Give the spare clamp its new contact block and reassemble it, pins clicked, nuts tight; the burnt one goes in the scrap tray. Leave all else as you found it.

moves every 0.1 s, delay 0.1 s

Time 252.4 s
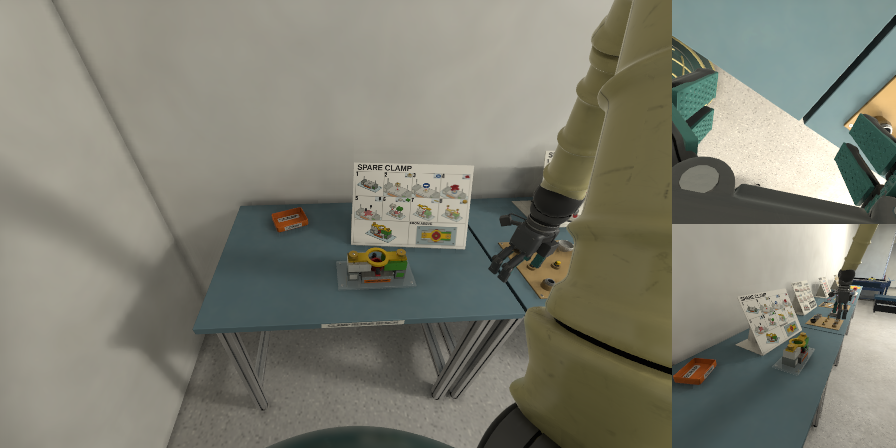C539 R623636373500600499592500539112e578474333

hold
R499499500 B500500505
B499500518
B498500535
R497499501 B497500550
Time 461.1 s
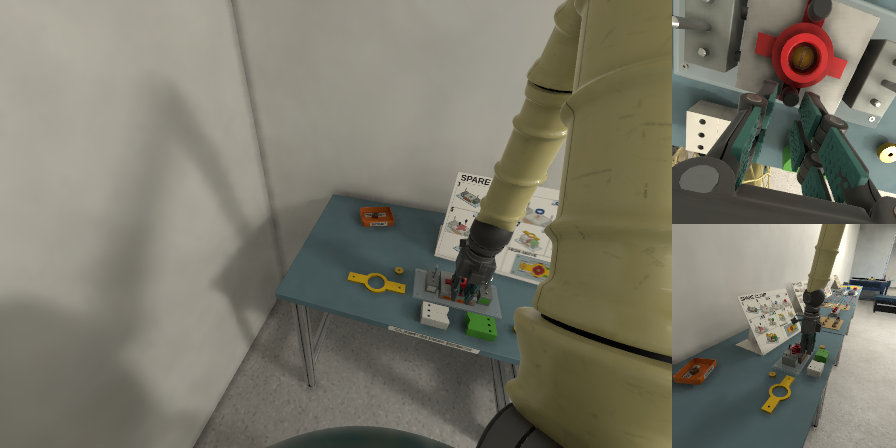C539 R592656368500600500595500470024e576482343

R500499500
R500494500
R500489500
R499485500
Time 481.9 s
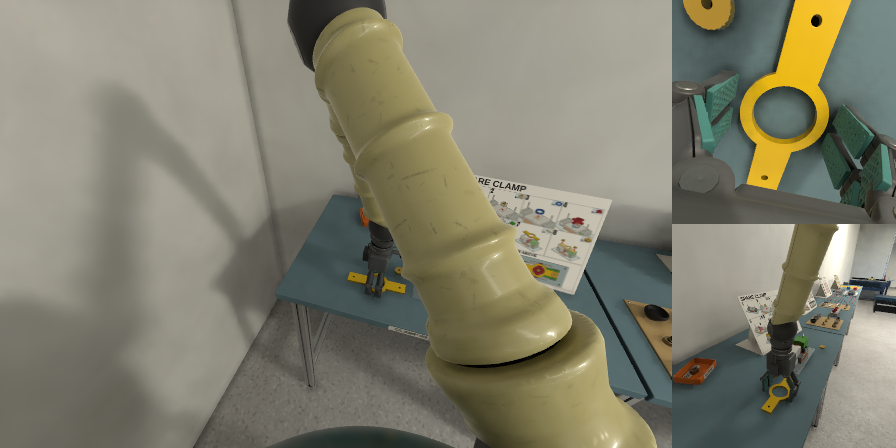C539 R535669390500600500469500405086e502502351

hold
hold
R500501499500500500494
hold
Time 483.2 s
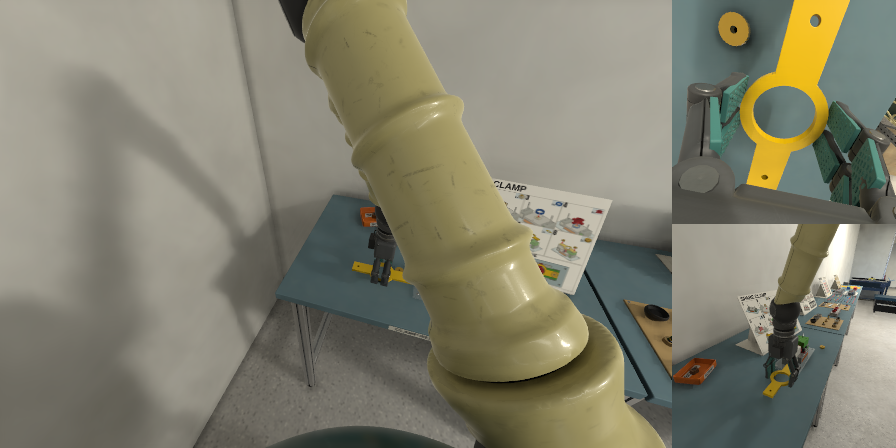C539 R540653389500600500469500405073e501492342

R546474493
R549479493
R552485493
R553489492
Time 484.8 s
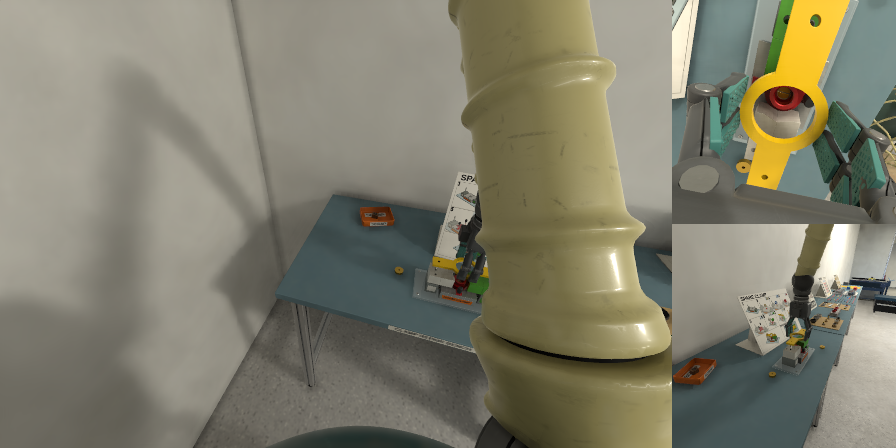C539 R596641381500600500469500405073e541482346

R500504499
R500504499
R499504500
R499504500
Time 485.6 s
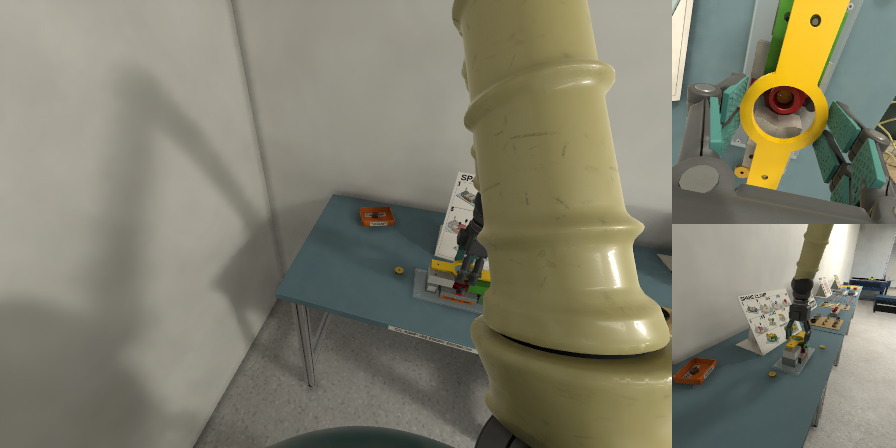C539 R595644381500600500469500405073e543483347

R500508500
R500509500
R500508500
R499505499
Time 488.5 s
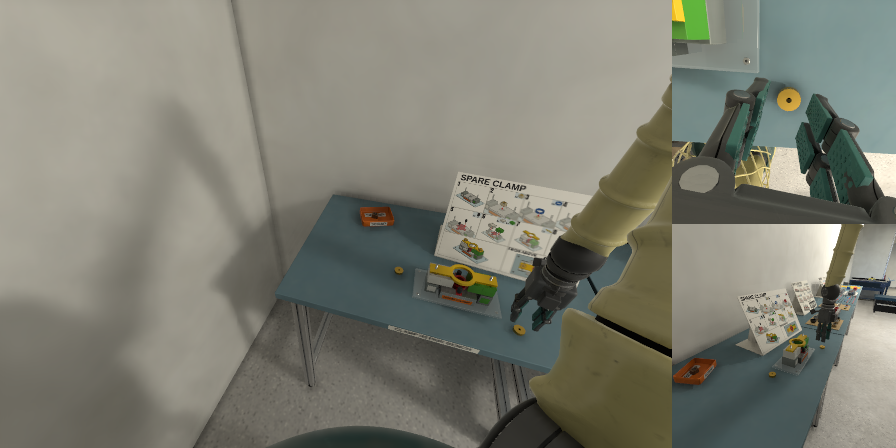C539 R627655349499600500588501452038e606481326

R499504500500500499500
R499500500
hold
hold
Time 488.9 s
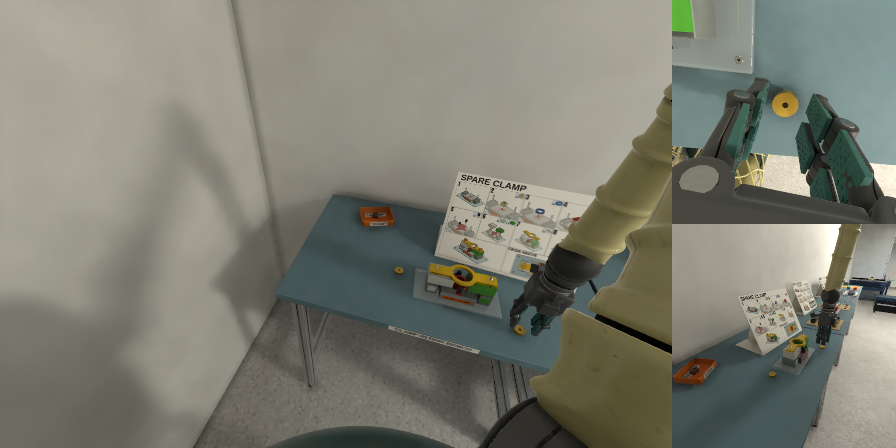C539 R627659348500600500589500454038e609484328

R500509498
R500518497
R500520498
R500516499
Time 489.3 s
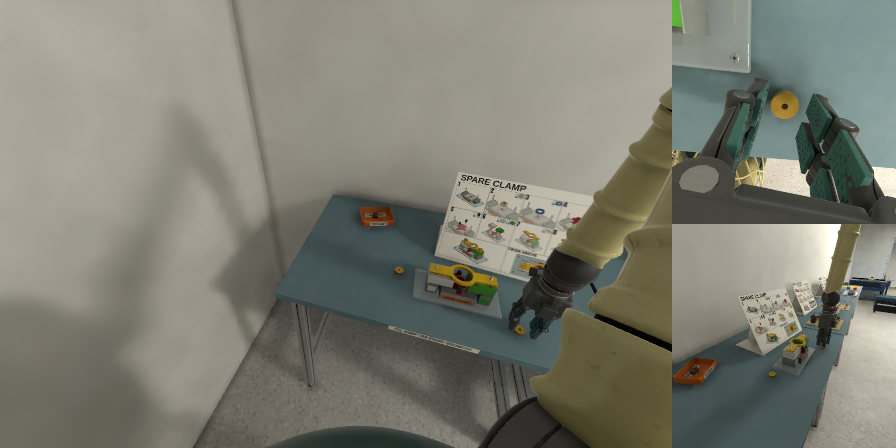C539 R628662348500600500588500453038e611487331

R500509499
R499502499
hold
hold
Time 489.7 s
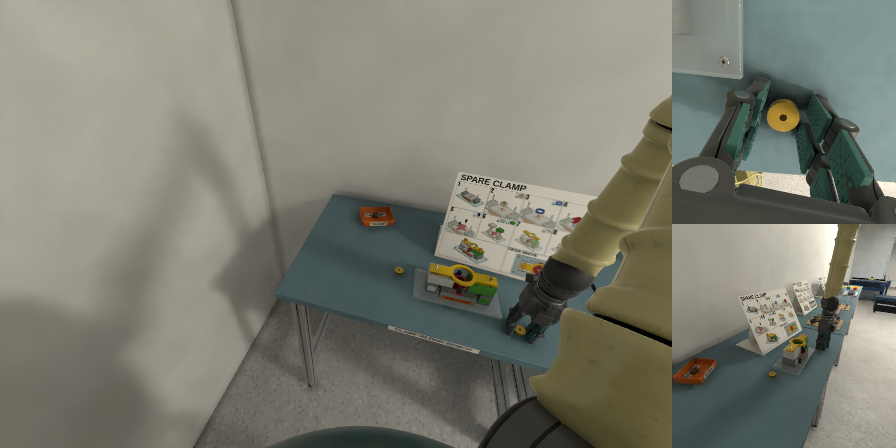C539 R627667347500600500588500453038e614491333

R500500500499500500483
hold
R499499500500500500500
hold
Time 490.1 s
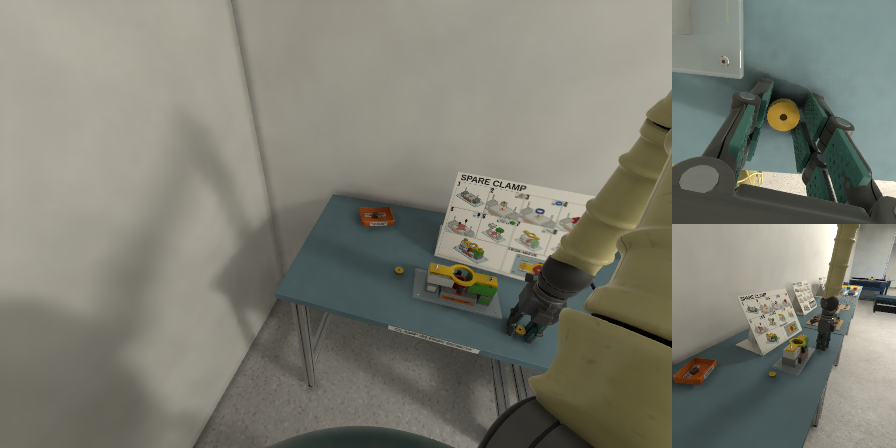C539 R627667347500600499588499453025e613491333

R500499499
R500500499500500500495
hold
hold
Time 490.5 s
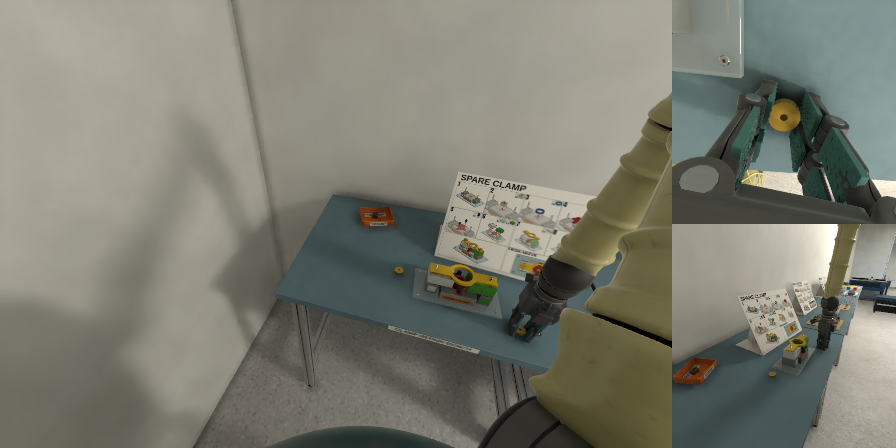C539 R628667347500600500588500453025e613491333

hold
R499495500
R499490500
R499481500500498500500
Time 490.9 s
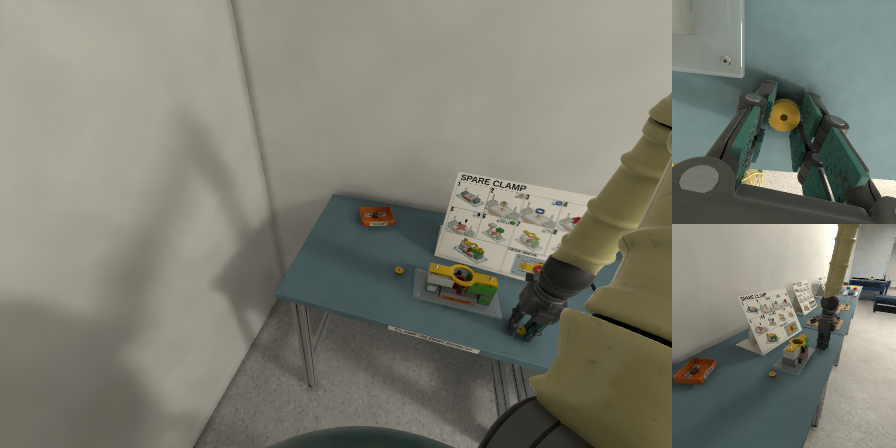C539 R627666347500600500588500453025e613490333

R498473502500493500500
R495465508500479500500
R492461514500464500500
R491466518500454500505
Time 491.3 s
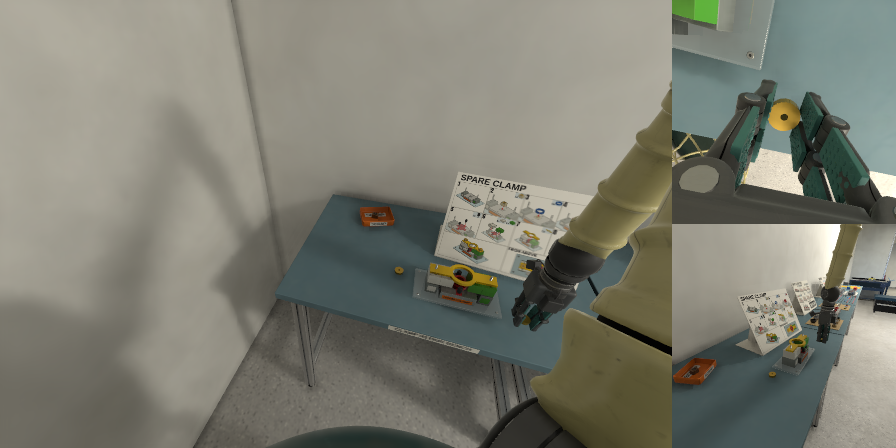C539 R626654350500600500597500474026e608482327

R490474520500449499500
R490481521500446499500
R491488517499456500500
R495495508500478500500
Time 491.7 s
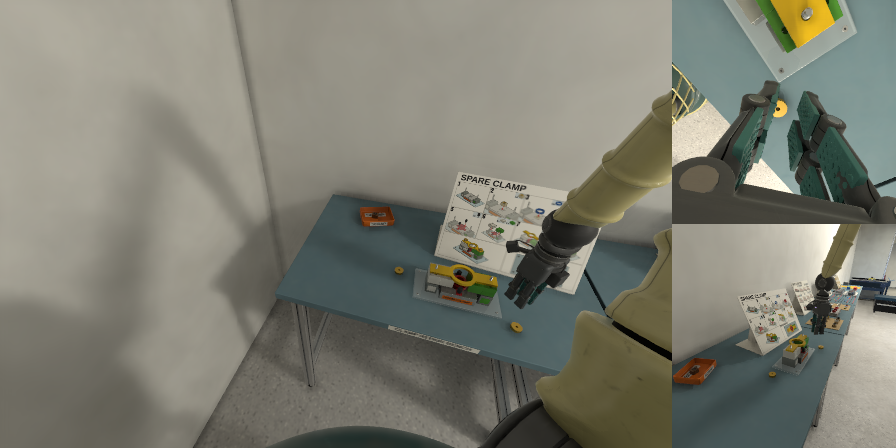C539 R622643358501600500588500547021e605474317

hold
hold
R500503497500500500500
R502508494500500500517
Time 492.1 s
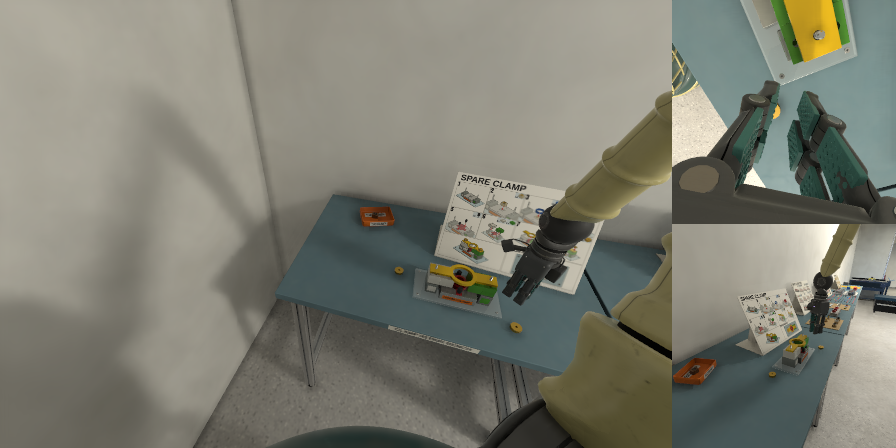C539 R621643359500600500582500557021e607474316

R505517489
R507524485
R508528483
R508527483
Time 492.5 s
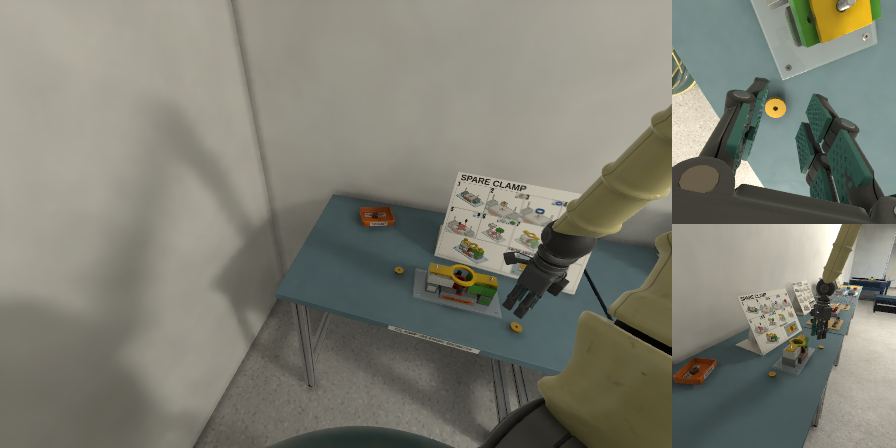C539 R624651354500600500582500557038e610478319

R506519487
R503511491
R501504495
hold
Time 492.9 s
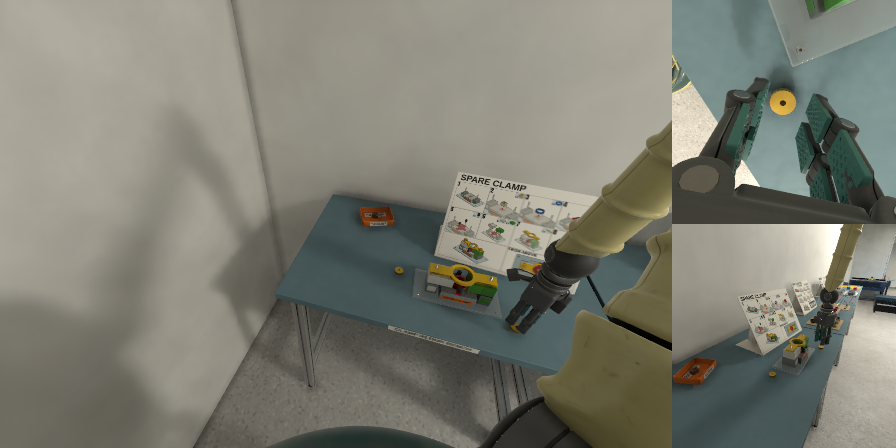C539 R626659349500600500582500557038e614484323

hold
R499500500
R499502500
R499509500
R500517500
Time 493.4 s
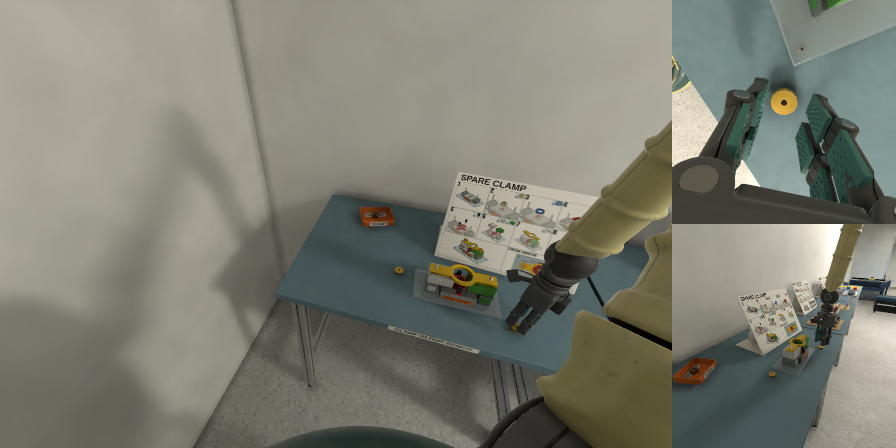C539 R626659349500600500582500557038e615484324

R500520500
R500516500
R499508499
hold
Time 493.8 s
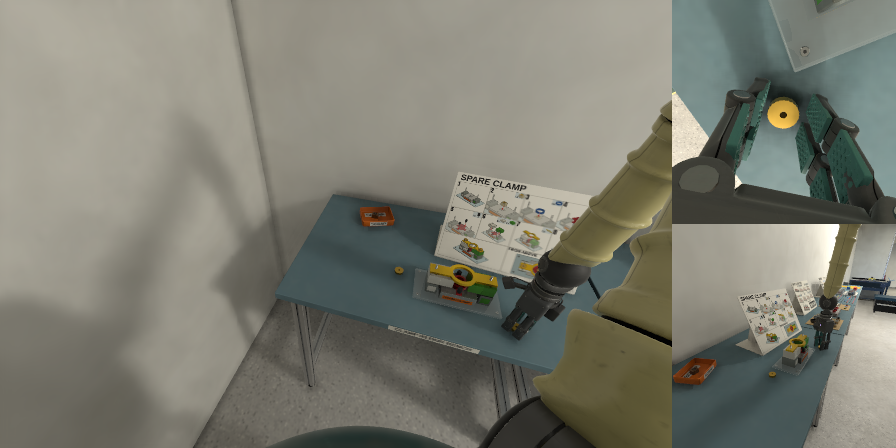C539 R626667349500600500582500557038e616490330

hold
R500500500
hold
hold
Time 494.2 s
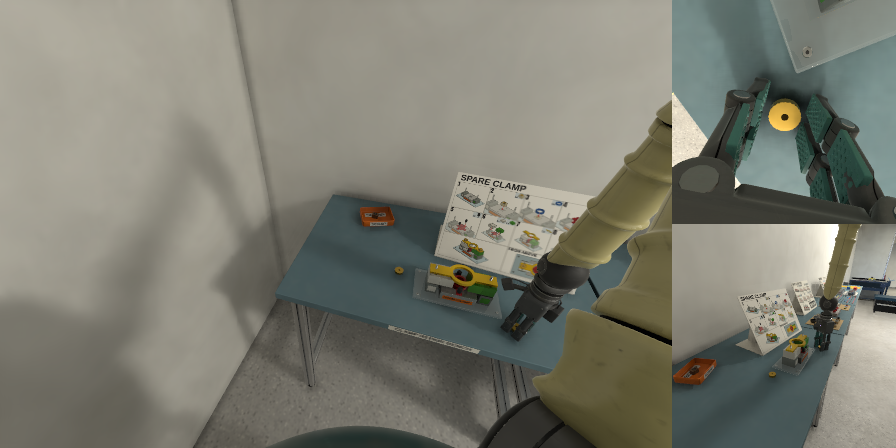C539 R626667349501600500582500557038e617491331

R500499499500500500483
hold
hold
hold
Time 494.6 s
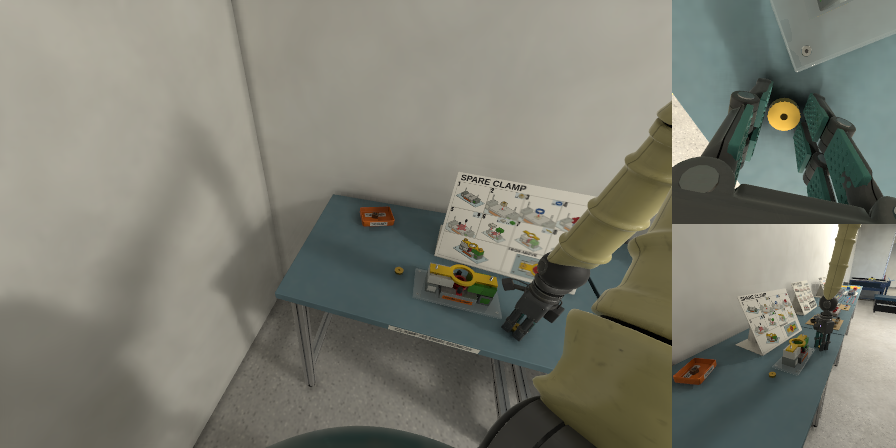C539 R626667349500600500582500557025e617491331

hold
R499499500500500500495
hold
hold
hold
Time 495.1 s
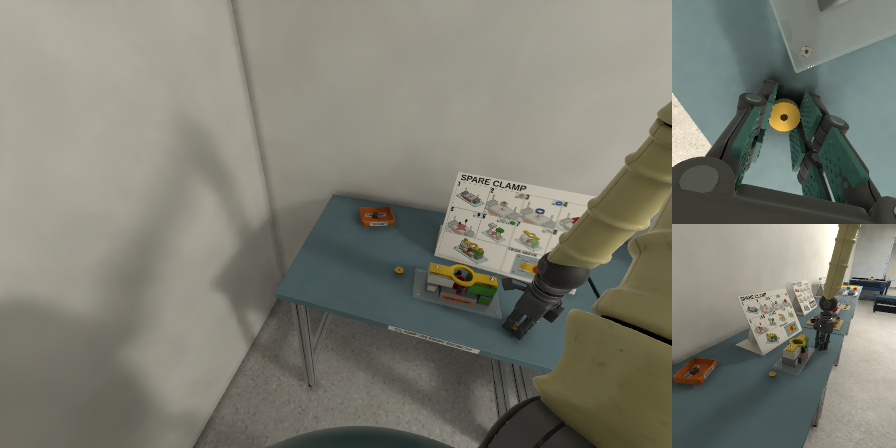C539 R626667349500600500582500557024e617491331

R500496500
R499491500500499500500
R498483501500497500500
R497475503500492500500
R495468509500480500500
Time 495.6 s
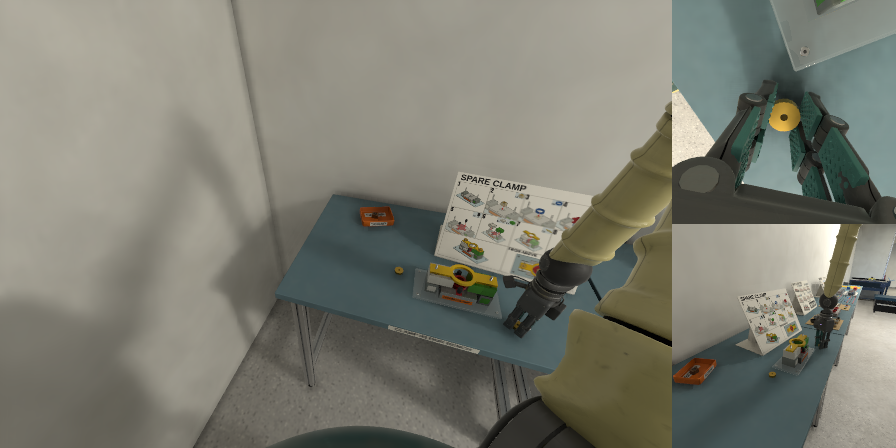C539 R626664349500600500581500558024e616488327

R492465515500467500500
R489468520499458499500
R488473522500453499500
R488478523500451500500e506494482
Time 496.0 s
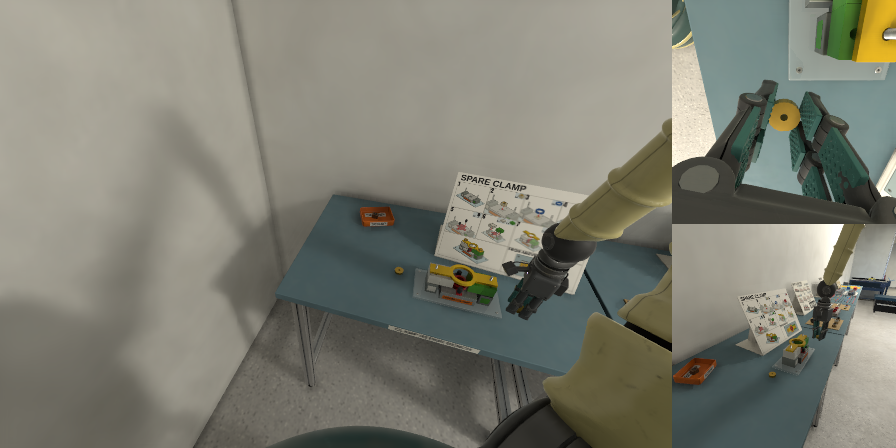C539 R623650356500600500548500588024e615479316

R489481524500451500500e498495493
R488484524500450499500e495496500
R487486524500450500500e498499501
R488490522500453500500e501502502
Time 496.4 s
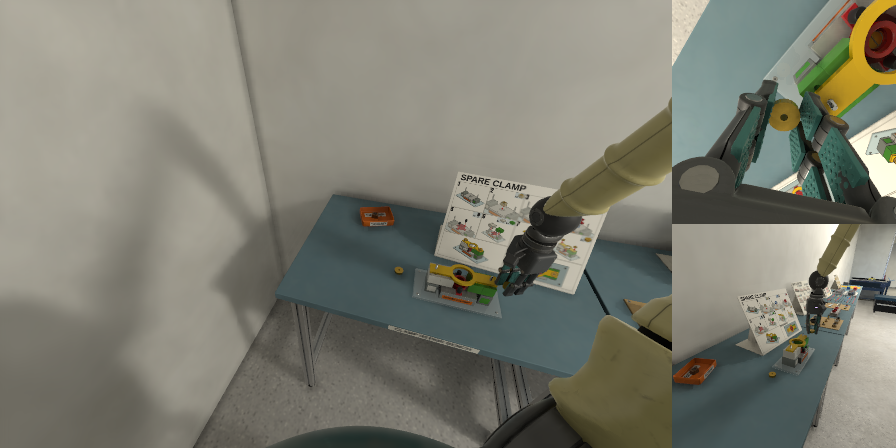C539 R618642366501600500477500597024e616477311

R490494519500458500500e504505502
R493498514500469500500e501504505
R495501508500481500500e497502507
R497501504e497501505
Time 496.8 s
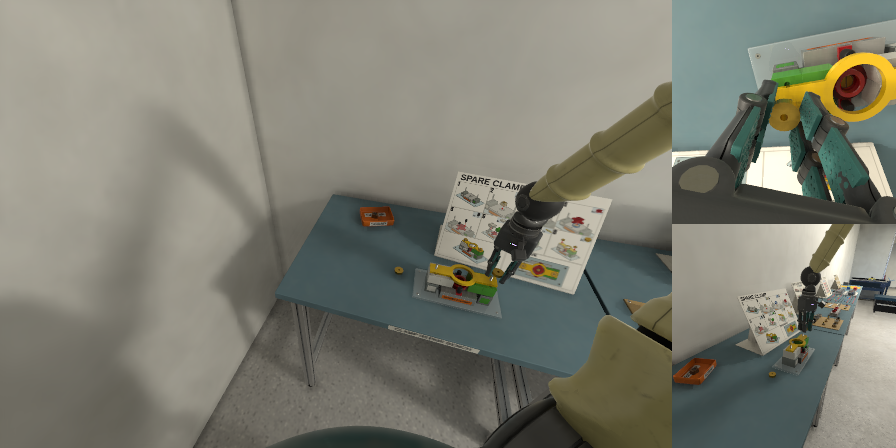C539 R614639374501600499425501566024e616478313

R499499501500498500500e498500502
hold
hold
R498504499
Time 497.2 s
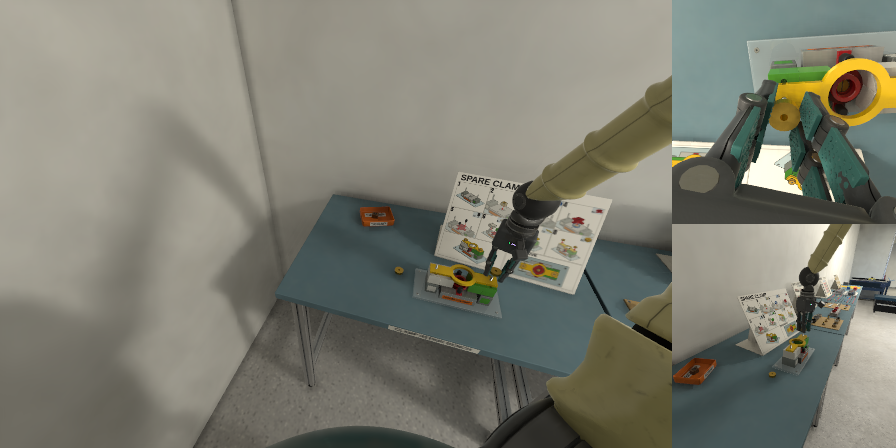C539 R613639375500600499421501561024e615478314

R498507499e494501509
R499507499e491501511
R499505499e492500508
R499505499e496501506
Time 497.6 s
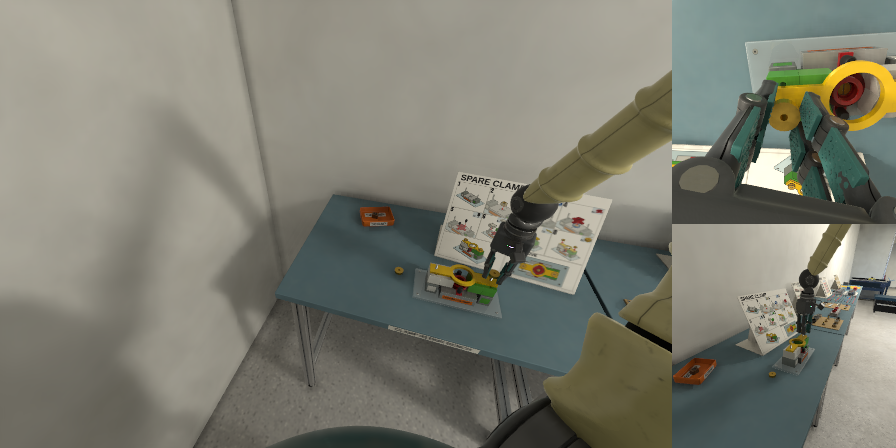C539 R613642375501600499421501561024e613478317

R500505499e499503505
R500506500e501503505
R499506500e501503505
Re500502503
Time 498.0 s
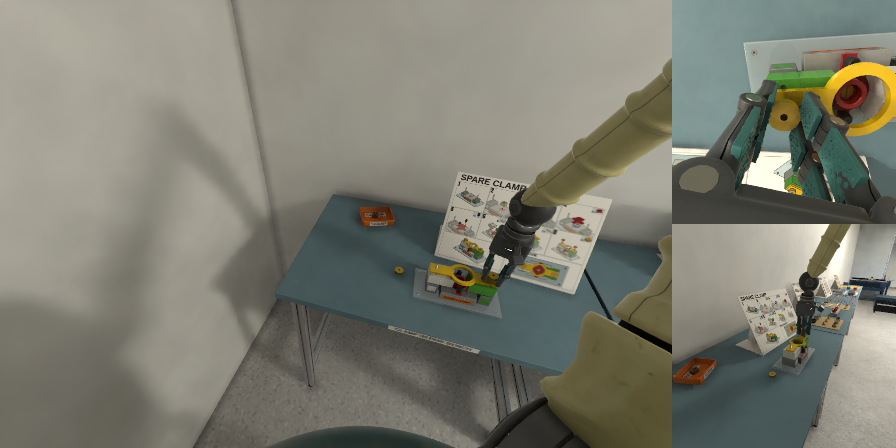C539 R613644375501600500421501561024e612479320

hold
hold
hold
R499502499501524500500
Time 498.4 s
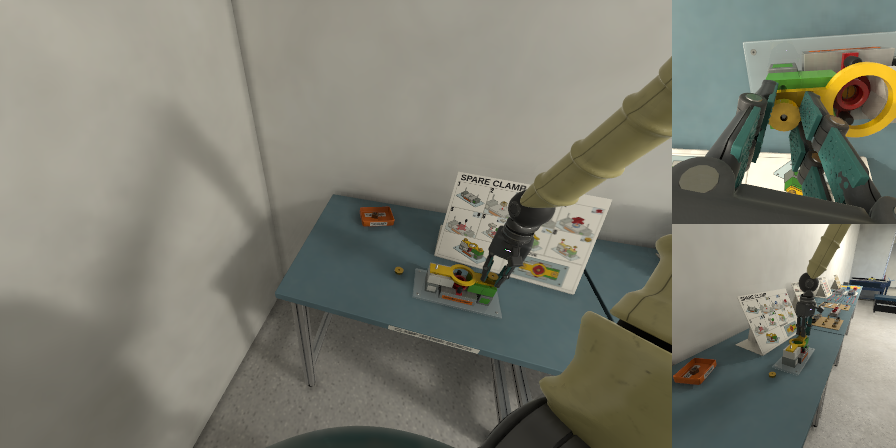C539 R613644375501600499421501561024e612480320

R499502499501548501500
R499502499500558501500
R499502499499559500500e463496522
R499502499499560500500
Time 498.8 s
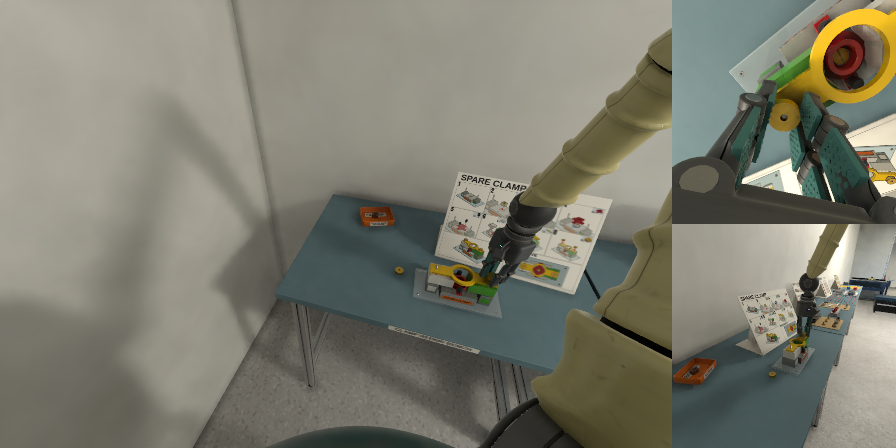C539 R613645375500600500475500597024e604478324

R499502499500560500500
R499502498500559500500
R499502498500559500500e466502519
R499502498499560500500
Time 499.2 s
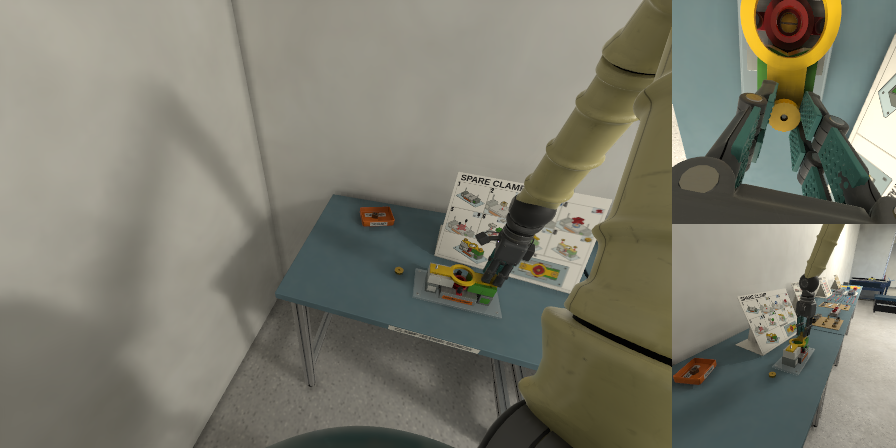C539 R613645375500600501559500581024e590477332

R499502498499560500500
R499502498499559500500
R499502498499559500500e462509521
R499502498500560500500e459511522
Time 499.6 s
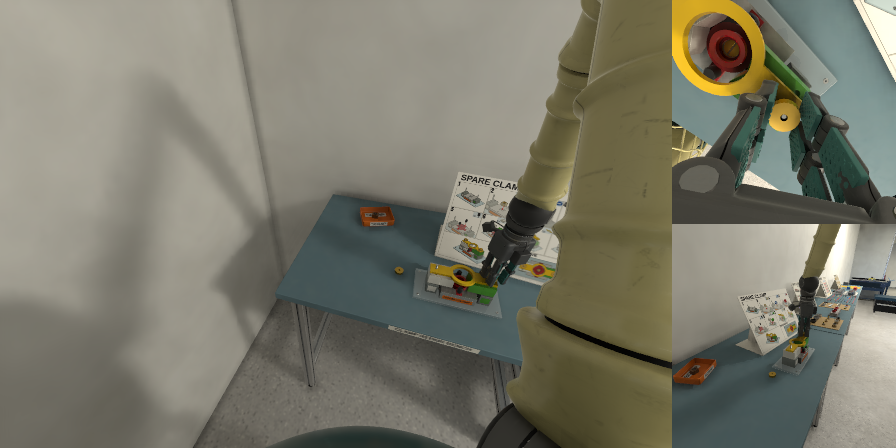C539 R613644375500600500600500507024e576478339

R499502498500560500500
R499502497499559500500
R499502497499559501500
R498502497499560501500e454524525
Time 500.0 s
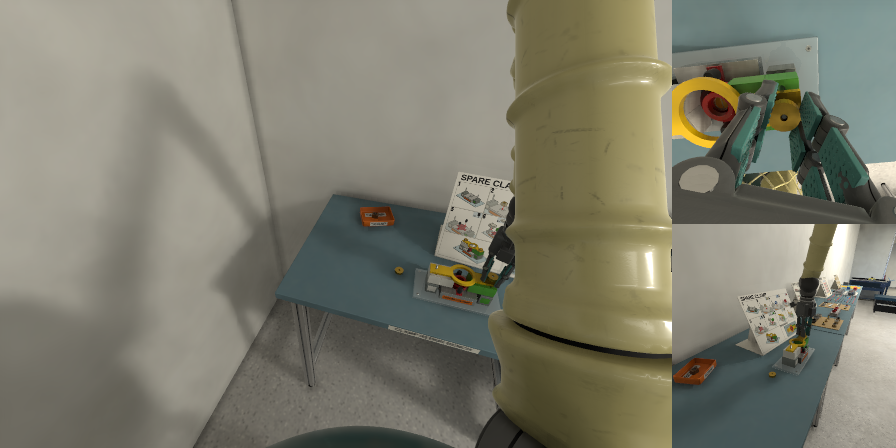C539 R613644375500600500569500428024e559483347

R498502497499560500500
R498502497499559500500
R498503496499559500500e459531520
R499503496499559500500e460532519
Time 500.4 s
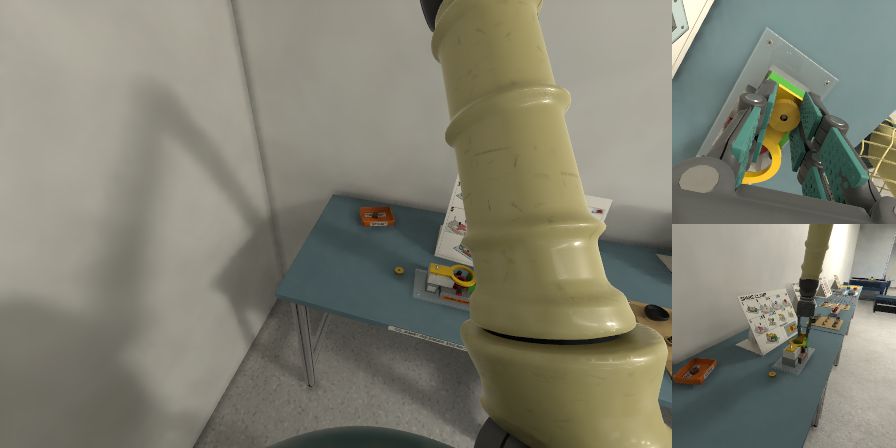C539 R613644375500600501489501401024e541492355

R498503496499557500500e465531517
R498503496499556500500e470529515
R499503496499554500510e474527512
R498503496499538500508
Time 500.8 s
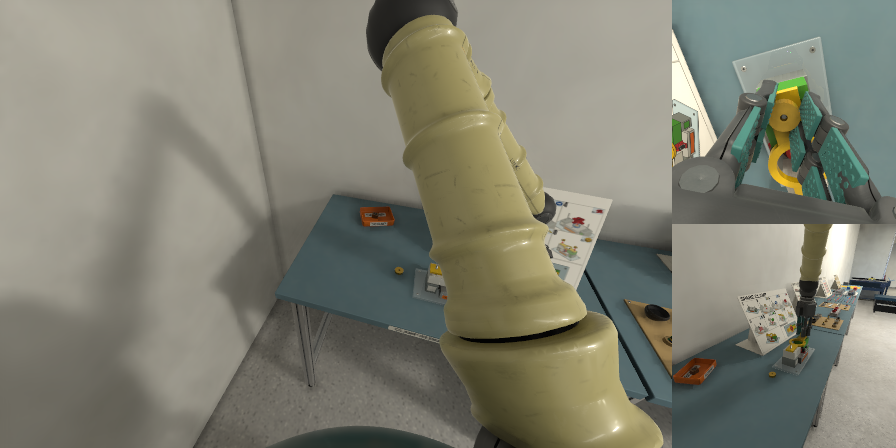C539 R613644375500600501419501442024e527504362

R498503496499517500500
hold
hold
R500499500500484500500
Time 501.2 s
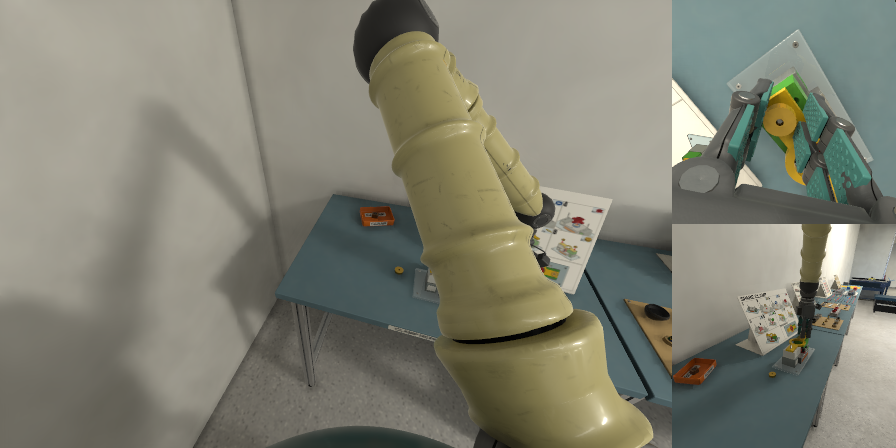C539 R613645375500600500407500464033e522508364

R500499500500463500500e515485495
R500499500500449500500
R499499500500445500500e525476489
R499499500500443500500
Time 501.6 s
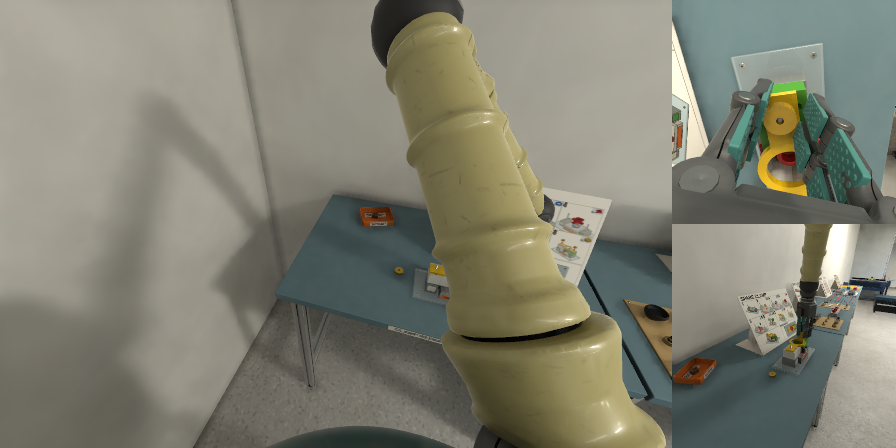C539 R613645375501600500441500419033e528503362

R499499500499442500500
R500499500499441500500e535475483
R500499500500441500500e538476482
R499499500500441500500
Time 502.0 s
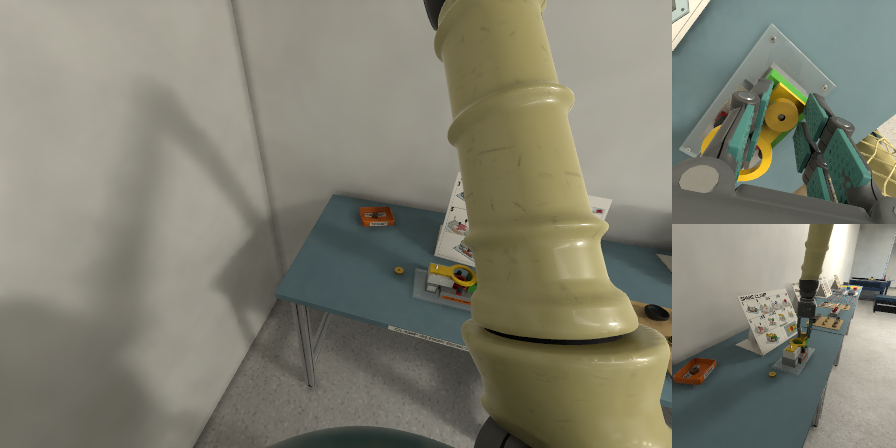C539 R613645375501600499523499403032e542492355

R500498500500441500500
R500499500500441500500
R500499500500441500500e540486480
R499499500500441500500
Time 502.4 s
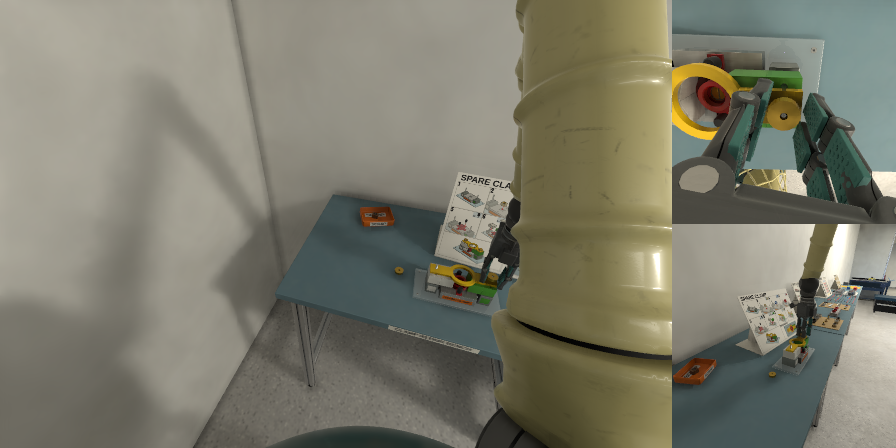C539 R613645375500600500590500456032e561482346

R499499500500441500500
R499499500500441500500
R500499500500442499500
R499499500500442499500e527497486
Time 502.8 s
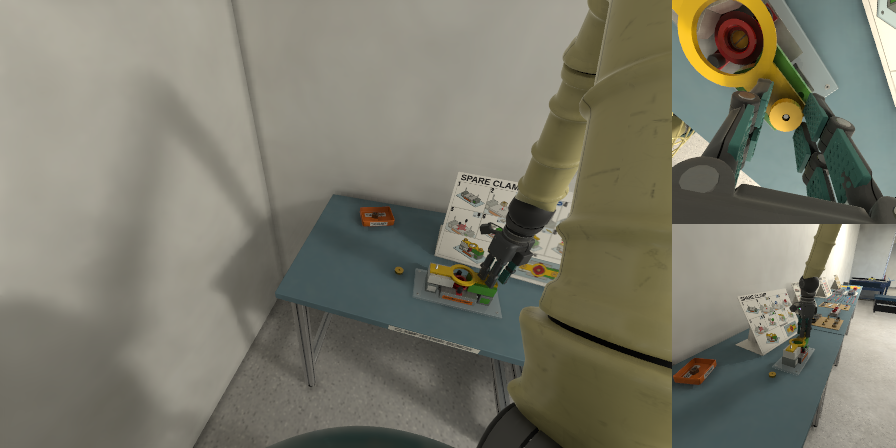C539 R613645375500600500591500542032e578478338

R499499500500441500500
R500500500499441500500
R501500499500442499500
R500499500500442499500
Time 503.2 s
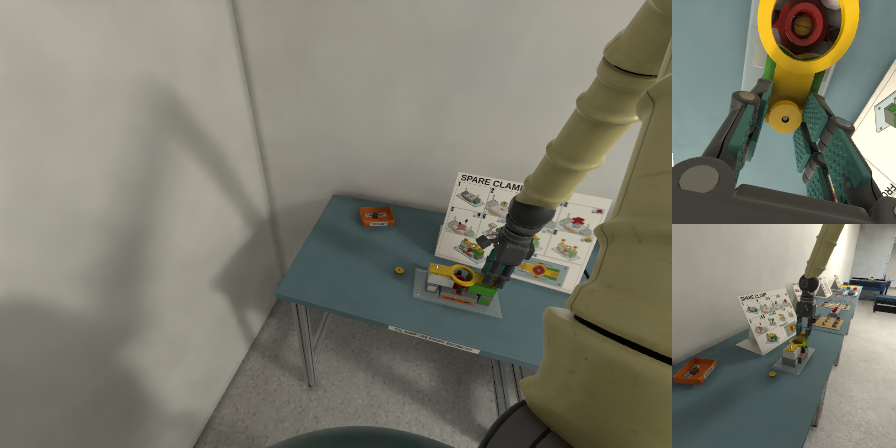C539 R613645375500600500525500597032e591477332

R499499500500441500500e529502484
R499499500500441500500
R499500500500442499500
R500500500500442499500
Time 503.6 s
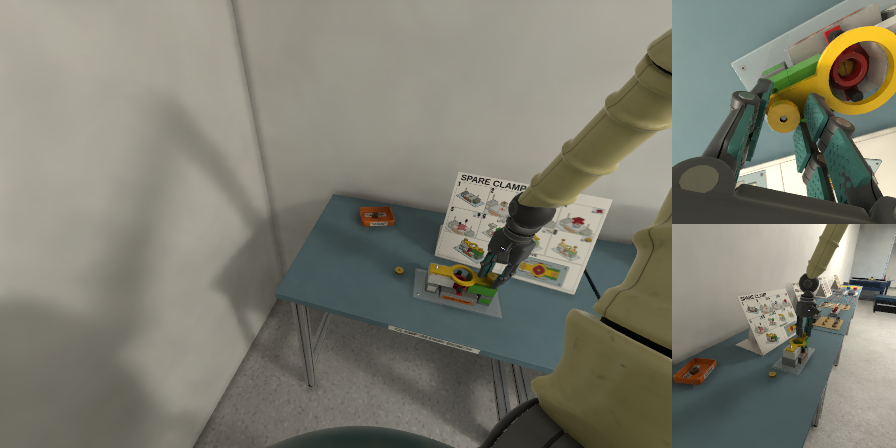C539 R613645375500600500441500581032e604478325

R500499499500441500500
R500499499500452500489
R500500499500476500500
hold
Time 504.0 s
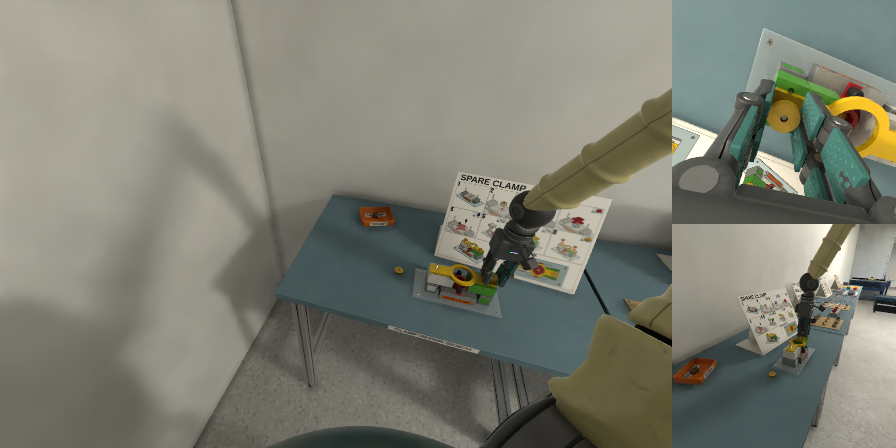C539 R613645375500600500402500518025e619482316

hold
hold
R499500499500501500495
hold
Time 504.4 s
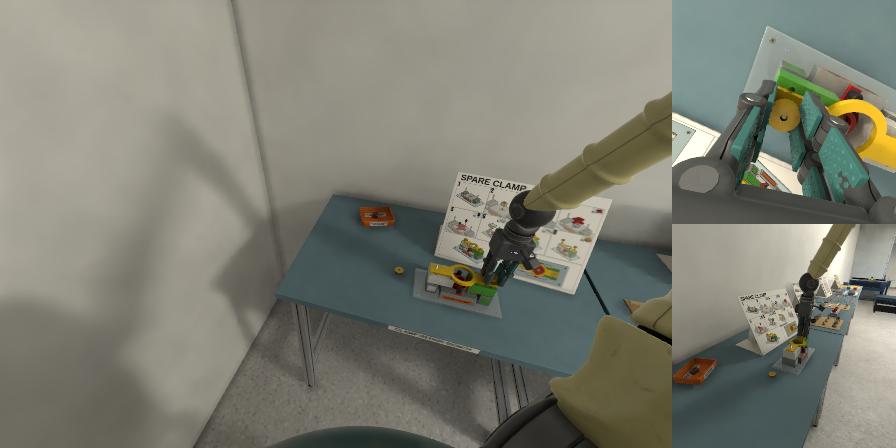C539 R613645375500600500401500517025e621483315

hold
R499500499500524500500
R499500499500548500500
R499500499499558500500e460489523
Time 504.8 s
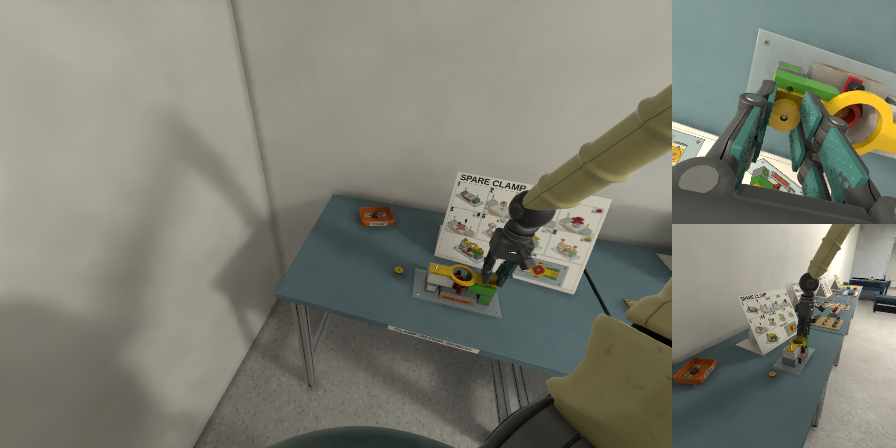C539 R613645375500600500408500539024e618482317

R499500499499559500500
R499500499500559500500
R499500499500559500500
R499501499500559500500
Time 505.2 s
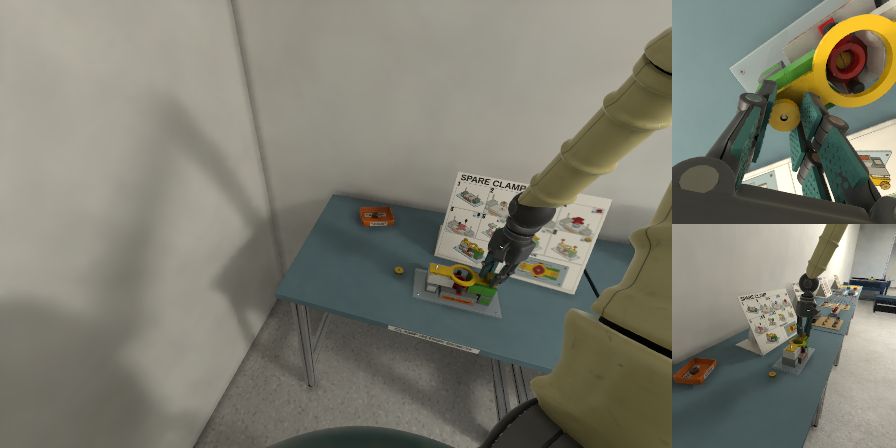C539 R613645375500600500469500595024e603478325

R499501499500559500500e466499519
R499501498500558500500
R499501498500558500500
R499501498500559500500
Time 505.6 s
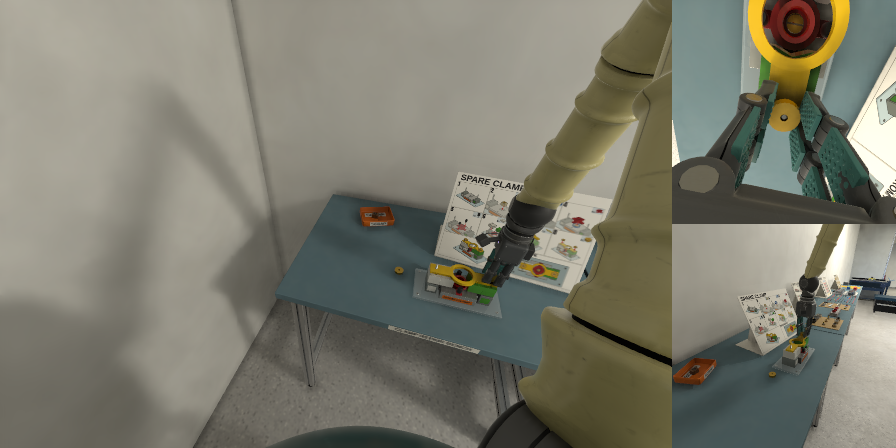C539 R613645375500600500552500585024e590477332

R499501498499559500500e464504520
R499501498499559500500
R499501498499559500500
R499501498500559500500e460510521
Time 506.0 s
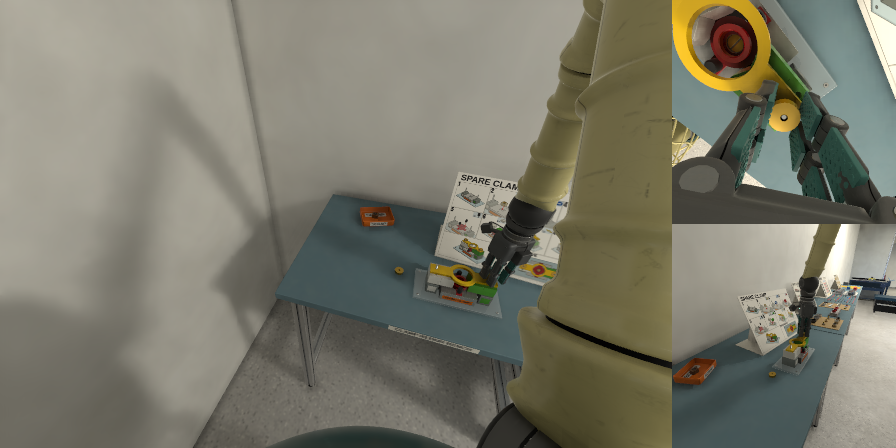C539 R613645375500600500599500516024e577478338

R499501498500559500500
R498502498499559500500
R499502497499559500500
R499502497499559500500e454522524
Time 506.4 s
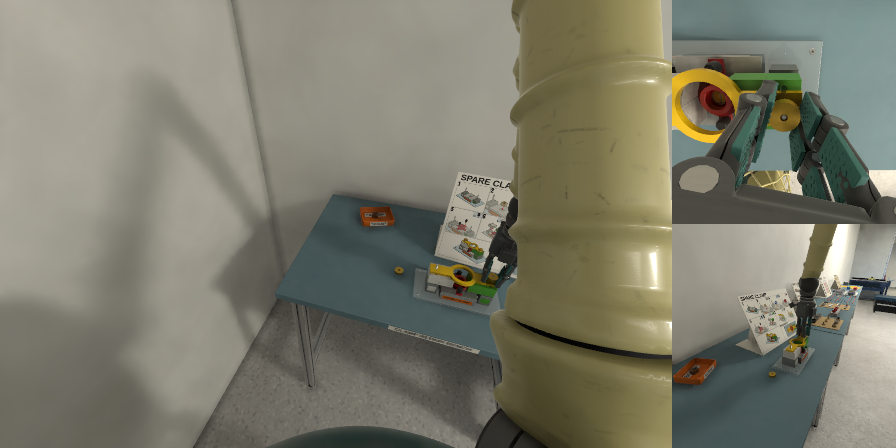C539 R613645375501600500576500435024e560482346

R499502497499558500500e453526524
R498502497499558500500
R498502497499559500500e457530521
R499503496499559500500
